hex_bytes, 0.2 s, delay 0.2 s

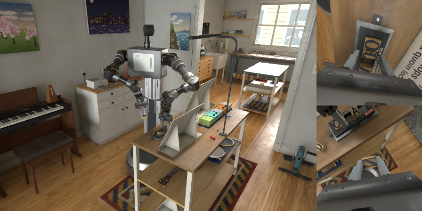R -113 793 1715, 26 88 -40, -84 0 -55, 41. L 70 849 1592, -1 100 -2, 79 0 -61, 58. Base. Camera 893, 1 38 93, 100 -1 0

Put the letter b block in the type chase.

800800800800800800B8382D8756F77A27C698979A800800800
